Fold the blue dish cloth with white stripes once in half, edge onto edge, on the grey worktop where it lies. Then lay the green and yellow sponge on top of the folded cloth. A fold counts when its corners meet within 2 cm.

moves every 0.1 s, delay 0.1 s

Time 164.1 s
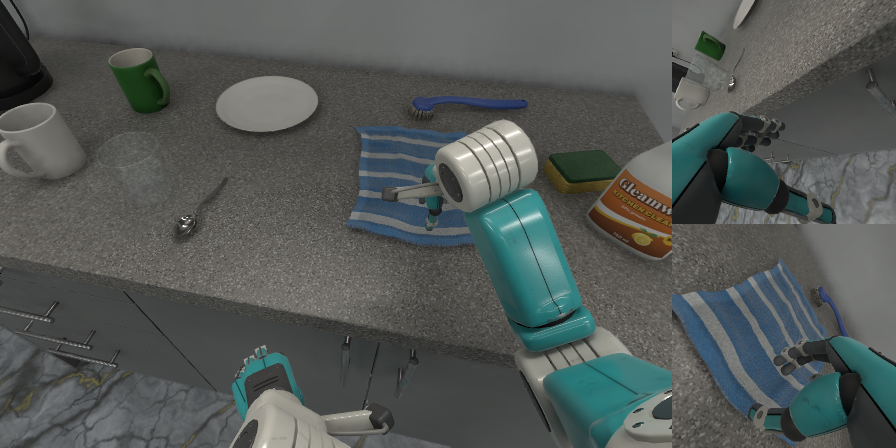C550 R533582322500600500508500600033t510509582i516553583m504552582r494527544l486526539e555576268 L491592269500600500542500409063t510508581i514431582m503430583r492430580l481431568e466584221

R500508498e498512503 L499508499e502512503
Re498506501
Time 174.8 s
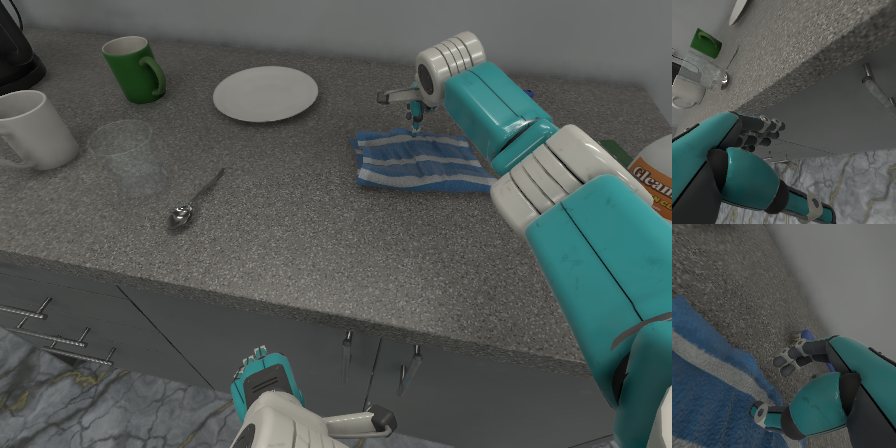C550 R534580368500600509505491600030t510511582i516551583m504551582r493527543l486526539e548547294 L491590269500600500542500409063t510508581i514431582m503430583r492430580l481431568e467585221

R500473499500500500500
R500470496497500500500t500495500i500504500m500504500
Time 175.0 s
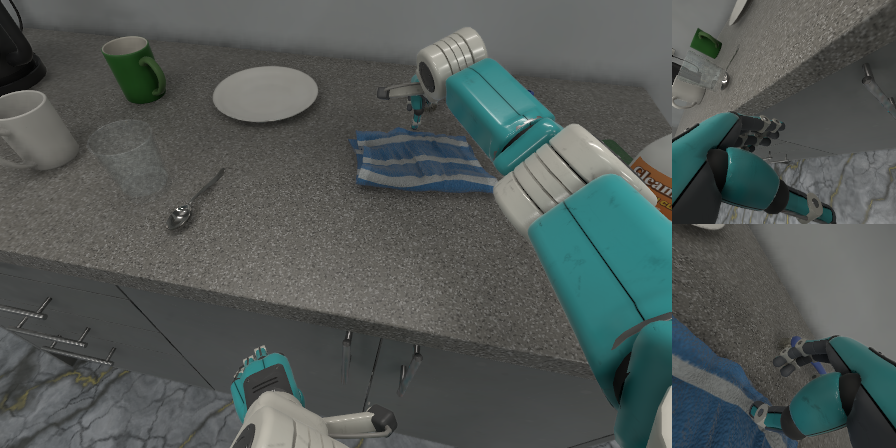C550 R534576370500599515505485599031t510510582i516552583m504552583r493527543l486526539e549546295 L491590269500600500542500409063t510508581i514431582m503430583r492430580l481431568e467585221

R499475496497500500500t500497500
R499483496498500500500
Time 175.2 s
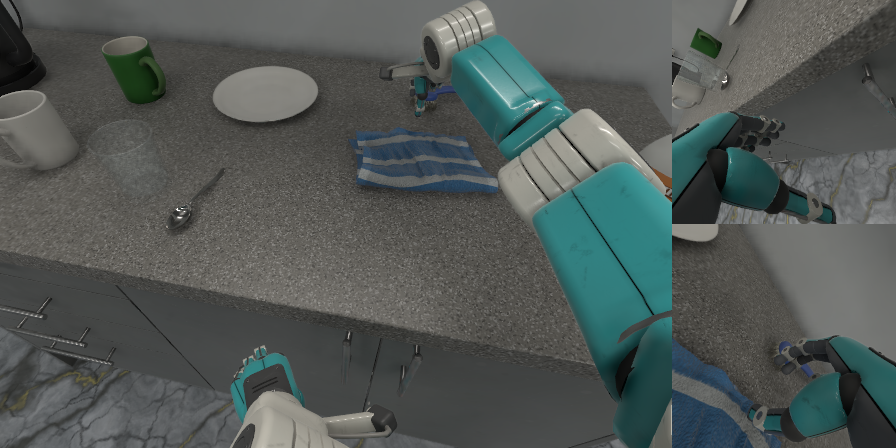C550 R534570370500599513505487599036t510508582i516554583m504554582r493527543l486526539e549543295 L491590269500600500542500409063t510508581i514431582m503430583r492430580l481431568e467585221

hold
hold
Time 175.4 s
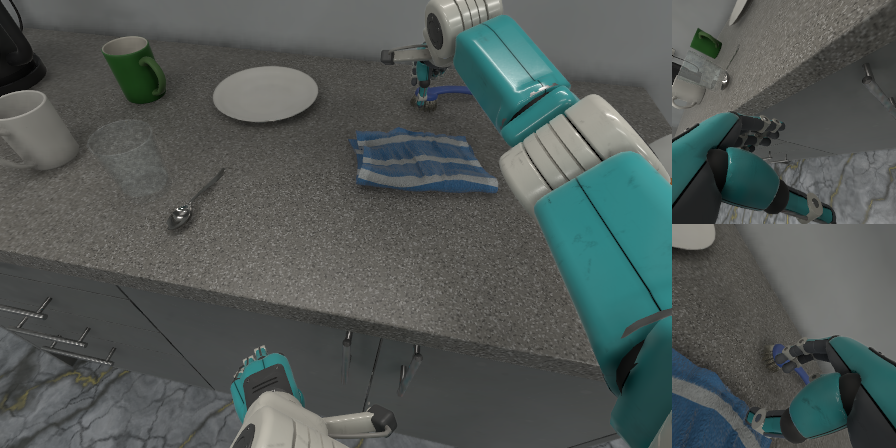C550 R534566369500599511505489599039t510506582i516555583m504555582r493527543l486526539e548541296 L491590269500600500542500409063t510508581i514431582m503430583r492430580l481431568e467585221

hold
R492504497503498500500t500504500i500498500m500499500
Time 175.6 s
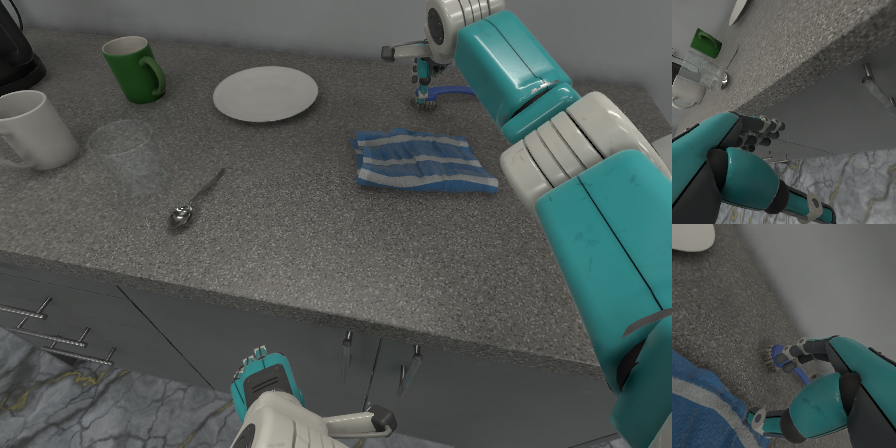C550 R534566369500599511505489599039t510506582i516555583m504555582r493527543l486526539e548541296 L491590269500600500542500409063t510508581i514431582m503430583r492430580l481431568e467585221

R483509497506496500500t501510499i500495500m500496499r500500499
R475514498509494500500t500506500i500495500m500490500r500499500
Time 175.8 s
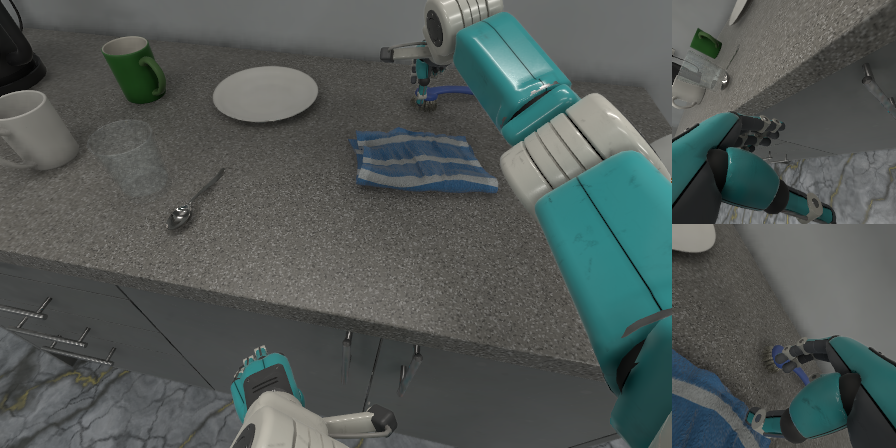C550 R533567369500599513504488599038t510507582i516555583m504555582r493527543l486526539e548542296 L491590269500600500542500409063t510508581i514431582m503430583r492430580l481431568e467585221

R470517498512493500500t500509500i500490500m500490500r500500501
R468518498513492500500t499510500i500488500m500489500r500500501
